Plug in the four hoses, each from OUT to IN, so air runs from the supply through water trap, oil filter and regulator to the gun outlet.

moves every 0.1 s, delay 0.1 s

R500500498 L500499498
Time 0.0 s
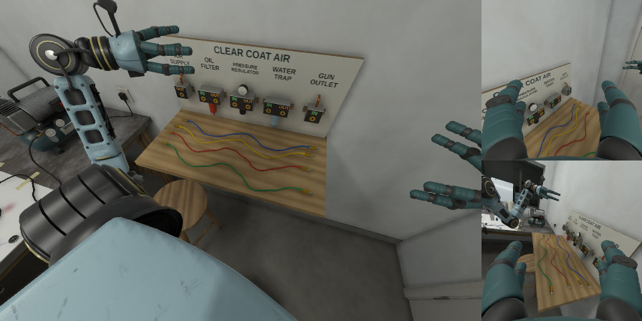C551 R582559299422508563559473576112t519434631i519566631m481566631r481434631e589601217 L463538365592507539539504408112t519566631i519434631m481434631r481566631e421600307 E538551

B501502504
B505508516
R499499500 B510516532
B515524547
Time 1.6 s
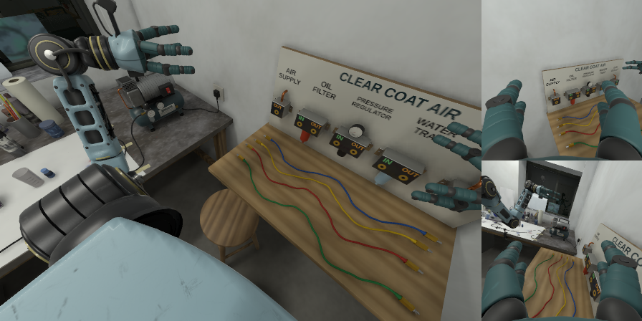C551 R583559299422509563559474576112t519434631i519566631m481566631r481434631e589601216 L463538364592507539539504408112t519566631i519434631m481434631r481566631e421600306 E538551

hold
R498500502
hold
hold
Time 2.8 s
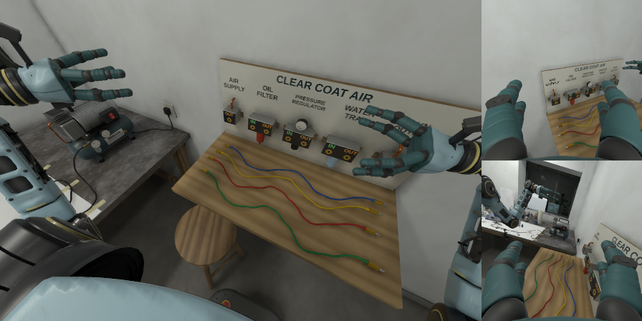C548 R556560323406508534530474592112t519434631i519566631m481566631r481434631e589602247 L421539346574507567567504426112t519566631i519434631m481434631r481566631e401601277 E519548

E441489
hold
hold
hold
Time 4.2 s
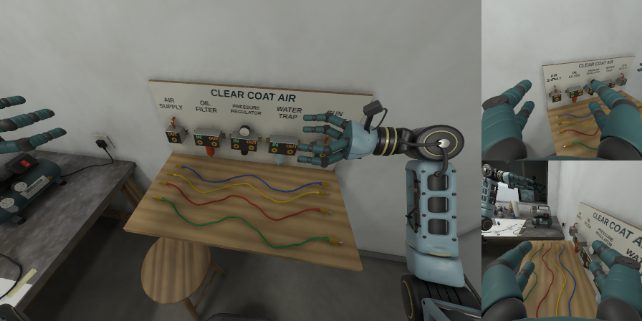C545 R537564336410522538536490593083t519451631i519550632m481550632r481450632e590605260 L400545327545514588589501454083t519549631i519450631m481450631r481550631e394604248 E504545

R521510503487530494500t500511500i500490500m500490500r500510500e512500482 L531526527490484501500t500489500i500511500m500511500r500489500
R520510503488530495500t500511500i500489500m500489500r500511500 L532526527490482501500t500489500i500511500m500511500r500489500
R520510503488531495500t500512499i500489499m500489499r500511499 L532526527490482501500t500488500i500511500m500511500r500489500
R519511504489531495500t500512499i500489499m500489499r500511499 L530526527490481500500t500488500i500512500m500512500r500488500
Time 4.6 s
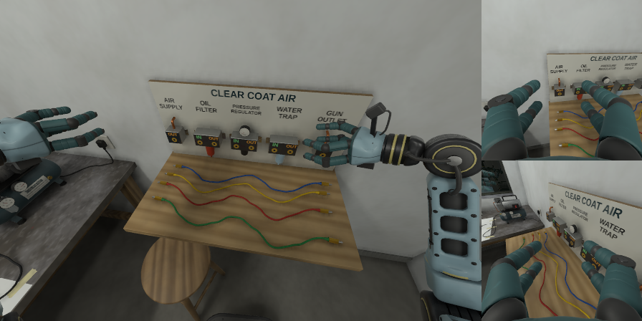C545 R545569338430535562566499575057t519465632i519538632m481538632r481462632e594606254 L410553337529524593596497471056t519535631i519462631m481462631r481537631e394605245 E504545

R519511504490531495500t500505500i500488500m500488500r500512500e507496499 L529526527491481500500t500494500i500512500m500512500r500488500e487485521
R519511505491531495500t500504500i500495500m500495500r500505500e504496504 L526526526491480500500t500495500i500506500m500506500r500494500e489484530
R519510505492532496500t500503500i500495500m500495500r500505500e501496508 L524524525492480501500t500498499i500503499m500503499r500497499e493484537
R519510506493533496500t500504499i500494499m500494499r500506499e499495512 L521523524493479501500t500492498i500509497m500509497r500491497e499485542
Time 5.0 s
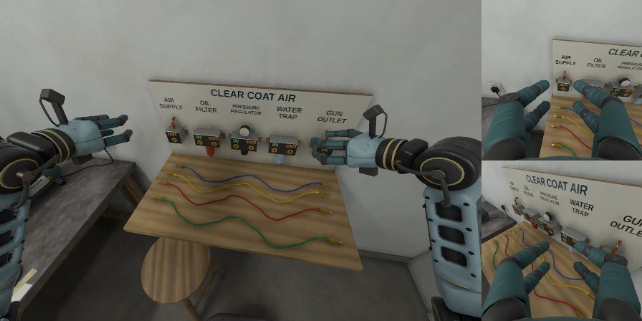C545 R552573340458547577588503547035t519475631i519526631m481526631r481474631e597604252 L420563346508535593600495494033t519524631i519475632m481475632r481525632e390600251 E504545

R519511506493533496500t500513496i500480493m500480493r500520493e498494515 L520522524493480501500t500499500i500502500m500502500r500498500e500480545
R518512506494533496500t500504499i500493498m500493498r500507498e504488518 L520521523494480501500t500495499i500509498m500509498r500491498e489460545
R518512507495533496500t500497501i500503501m500503501r500497501e509481520 L518521522495480501500t500502501i500499501m500499501r500501501e482440546
R518512507496533496500e511477522 L512522521495478501500i500498501m500498501r500502501e486433545
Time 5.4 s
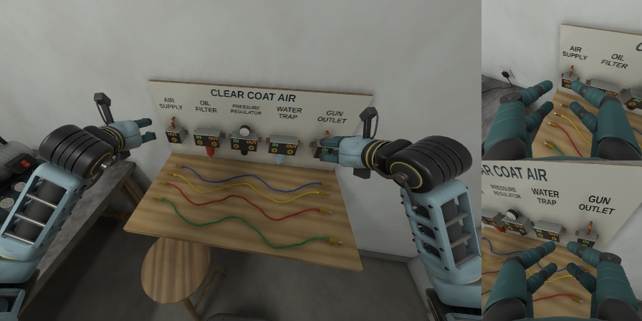C545 R559577343491556583600501510013t519485629i519513628m481513628r481487628e597602257 L427571355486543589598496518024t519520631i519480630m481480630r481520630e389593265 E504545

R516512507498533496500e517465526 L506522520496477501500e499440544
R515512508499533496500i500503501m500503501r500497501e521451530 L503521520497477501500e511454543
R515513509500533496500e519444533 L504519519498478501500t500501500e521467541
R516514509500533496500e509447534 L505519519498479502500e528477538
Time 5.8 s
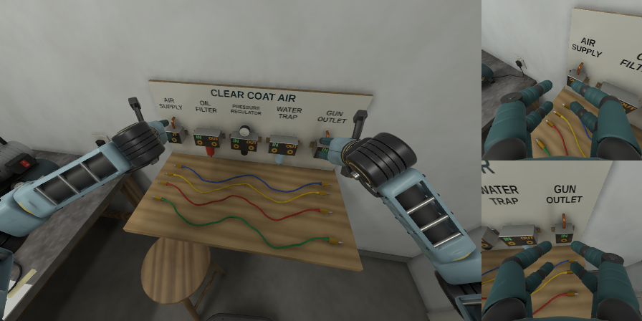C545 R565582346526558577596496471027t519478631i519521631m481521631r481479631e602591265 L430579362463546580590499543026t519521631i519479631m481479631r481521631e387573281 E504545

R516514509501533496500e496456534 L506519518499479502500e533485536
R513514510502532496500e488457536 L506518517500479503500e536490532
R509515511503532495500e483441539 L505518517501479503500e538494529
R508515511504532494500e476429540 L505518517502479503500e541495527
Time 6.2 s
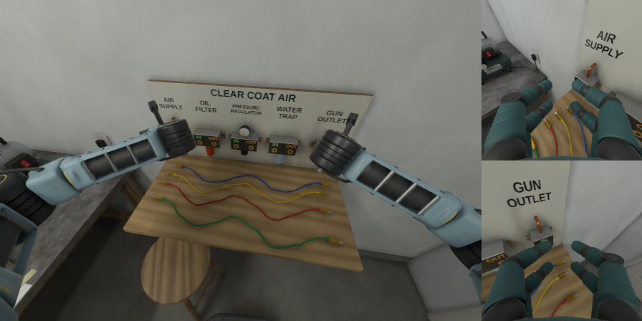C545 R570587349556555562577492437028t519478631i519522631m481522631r481478631e603574276 L432586369442546567576501564027t519522631i519478631m481478631r481522631e397567293 E504545

R511514511505533494500e466431537 L504518517503479503500e543498524
R512513512507533493500e457447533 L504518517503480504500e545497522
R511513513508532493500e449466530 L504518517504480504500e549498520
R508513514508531493500e443483527 L504518517504482504500e550498517
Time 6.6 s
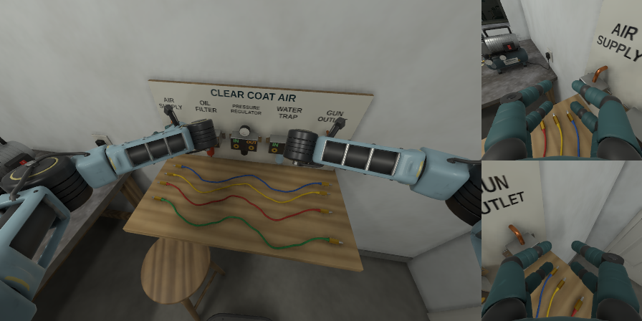C545 R574592353580547538547491412028t519478631i519522631m481522631r481478631e593553289 L433592375425542552558502582027t519522631i519478631m481478631r481522631e412565301 E504545

R505514515509529493500e441498523 L504518516504485503500e548500513
R503515515507522495500e448507517 L503515514503491502500e537500508
R502516514505513497500e459510511 L502512511502496501500e525499504
R501511509502506499500 L501507505e513499502
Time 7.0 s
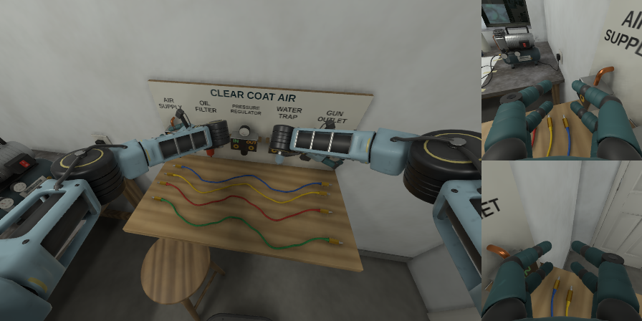C545 R577597358592537512513498401028t519478631i519522631m481522631r481478631e574549297 L433598380415536538541501591027t519522631i519478631m481478631r481522631e427565306 E504545

R500506504 L501503501e507501501
hold
R500501499500499500500
hold
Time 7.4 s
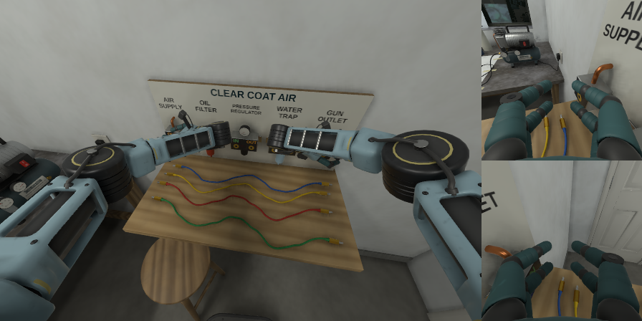C545 R577600360593536507508500400028t519478631i519522631m481522631r481478631e568551299 L434600382414535537540500592027t519522631i519478631m481478631r481522631e430564306 E504545

hold
hold
hold
R500499497 L500499498
hold
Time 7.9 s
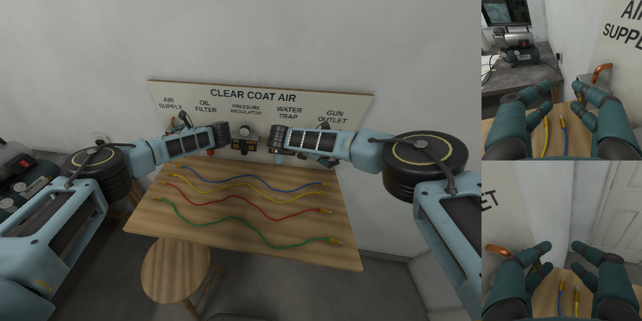C545 R577600360593536508508500400028t519478631i519522631m481522631r481478631e568551299 L434600382414536537540500592027t519522631i519478631m481478631r481522631e430564306 E504545

L500499498
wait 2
R501501498 L500501498
R501506498e498508500 L500506498e503507500
R500514498e498516500 L500514498e503515500
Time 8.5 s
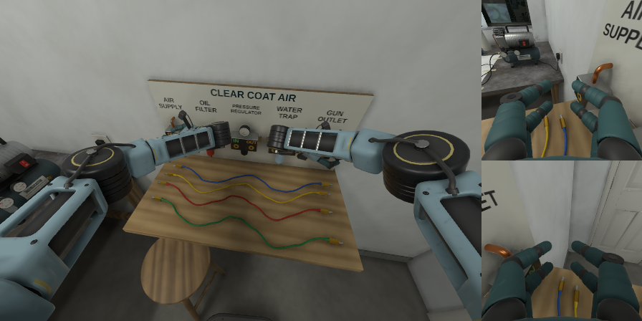C545 R577600360593536508508500400028t519478631i519522631m481522631r481478631e568551298 L434600382414536537540500592027t519522631i519478631m481478631r481522631e429564306 E504545

R500523499e497524501 L500522499e504522500
R500527499e496527501 L500527499e504526500
R500527499e497527501 L500526499e503526500
R500526498e497528500 L500526498e503527500
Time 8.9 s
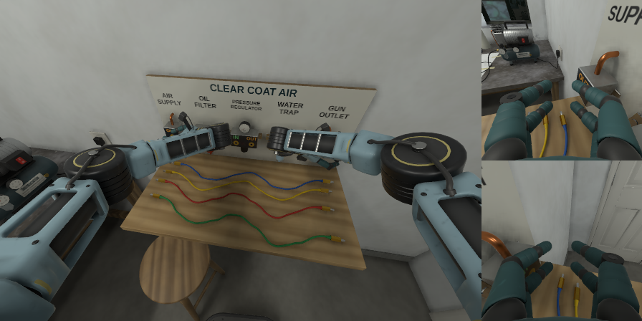C545 R577602360593536508508499400028t519478631i519522631m481522631r481478631e568552299 L434601382414536537540500592027t519522631i519478631m481478631r481522631e430565306 E504545

R500524498e498526500 L500524498e503525500
R502524500e497526501 L500523500e503524500
R501521500e497523501 L500521500e502522500
R501520500t500499501e497523501 L500520499e502521501
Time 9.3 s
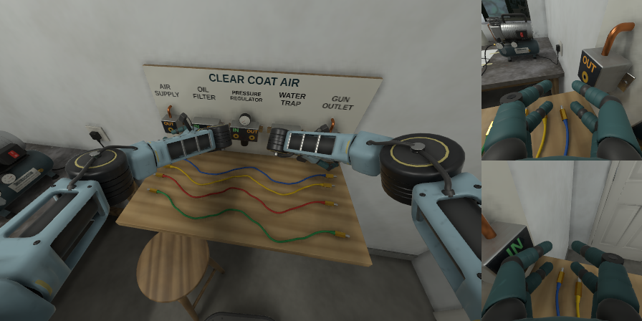C545 R577602360593536508509500400027t519479631i519522631m481522631r481478631e568552299 L434602382414536537540500592027t519522631i519478631m481478631r481522631e430566307 E504545

R500522500t500498501e497525501 L500522499e502523501
R500524500e497527501 L500524499e502525500
R500522499e497525501 L500522499e502524500
R501521499e497523500 L500521499e502522500
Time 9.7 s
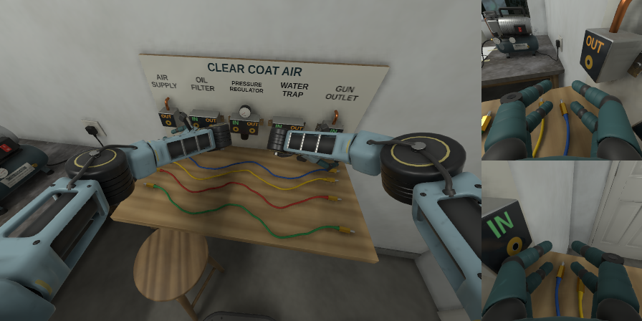C545 R577602360593536508509500400027t519479631i519522631m481522631r481478631e568552299 L434602382414536537540500592027t519522631i519478631m481478631r481522631e430565307 E504545

R501518499e498521500 L500518499e501520501
R501512499e499518500 L500513499e500517501
L500505498e501511501
Rt500500499
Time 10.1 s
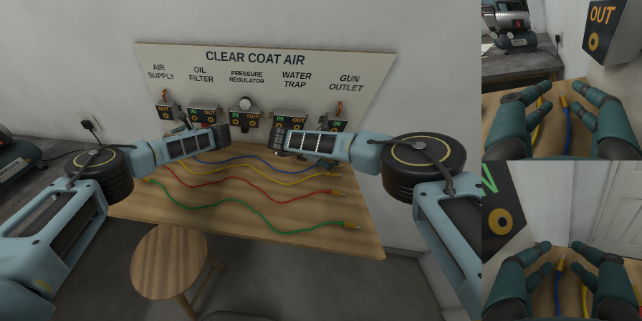C545 R577601360593536508509500400028t519477631i519522631m481522631r481478631e568551298 L434601382414536537540500592027t519522631i519478631m481478631r481522631e430565306 E504545

hold
Rt500501500
hold
hold
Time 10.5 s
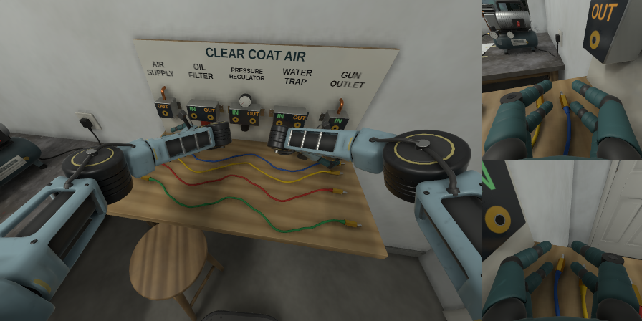C545 R577600360593536508508500400028t519478631i519522631m481522631r481478631e568551299 L434600382414536537540500592027t519522631i519478631m481478631r481522631e429564307 E504545

R499503501500504500500t500504500i500496500m500496500r500504500 L500503502500497500500t500498500i500501500m500501500r500499500
R498506503500508500500t500509497i500487496m500487496r500513496 L500506504500494499500t500492497i500513496m500513496r500487496
R498510505500511500500t500503500i500497500m500497500r500503500 L500510506500492499500t500496500i500504500m500504500r500496500e533503502
R498512504501511500500t500509497i500486495m500486495r500514495 L500512506500492500500t500490496i500516494m500516494r500484494e536503499
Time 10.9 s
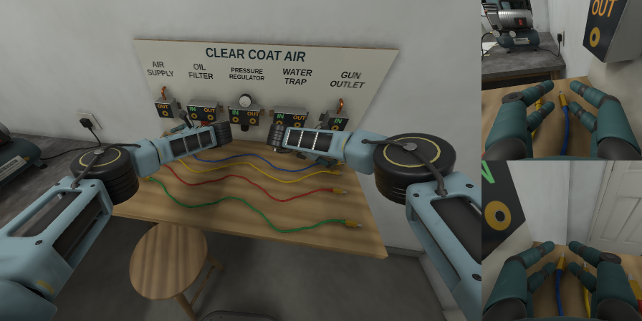C545 R577601361593536502503499400015t519484630i519515629m481515629r481485629e566553299 L434601383413536534536500593017t519517630i519484630m481484630r481516630e432565307 E504545

R499513502501509500500t500498501i500503502m500503502r500496502 L500513504500494500500t500502501i500498501m500498501r500502501e534504499
R499513500501506500500 L500512502501496500500t500503502i500495502m500495502r500505502e529505498
R500512499t500495502m500507503r500493503 L500510500i500492503m500492503
R500509498i500504501m500504501 L500508499
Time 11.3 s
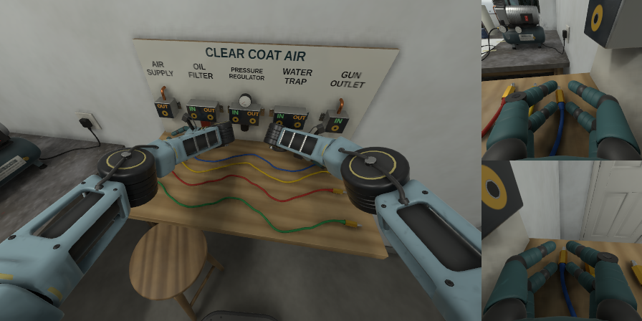C545 R577606362593536493492500400016t519483630i519515630m481515630r481484630e555560299 L434606385411536527529500596016t519517631i519485630m481485630r481515630e443566306 E504545

R500505498500500500500 L500505498
R500502498
R500502498
Lt500500499
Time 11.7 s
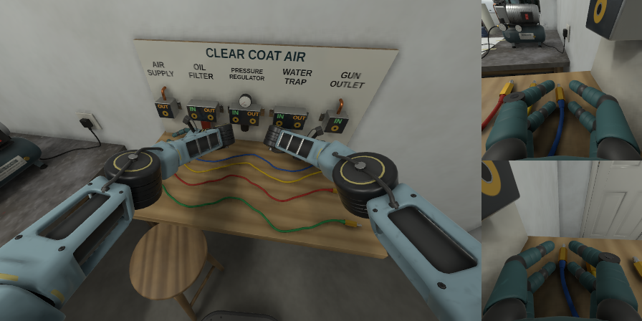C545 R577607362593536492492500400020t519482631i519518631m481517631r481482631e553563299 L434607385411536527529500596020t519518632i519482631m481483631r481518631e445567307 E504545

hold
Rm500502501
Rt500505500i500495500m500496500r500505500 Lt500495500i500505500m500504500r500494500
Lt500496500
Rt500505500i500495500m500495500r500506500 Lt500496500i500505500m500505500
Rt500505500i500495500m500495500r500507499 Lt500496500i500505500m500505500r500493499
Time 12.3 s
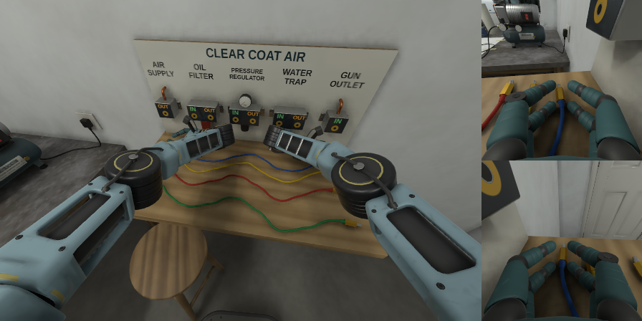C545 R576607363593536492492500400013t519486631i519515631m481516631r481483632e552563299 L434607385411536527529499596013t519515631i519485631m481484631r481516632e446567307 E504545

Rt500505500i500495500m500495500r500508499 Lt500496500i500505500m500506500r500493499
Rt500505500i500495500m500495500r500508499 Lt500496500i500505500m500506499r500494499
Rt500505500i500495500m500494500r500508499 Lt500496500i500505500m500507499r500495500
Rt500504500i500495500m500494500r500508499 Lt500496500i500505500m500503499r500499500
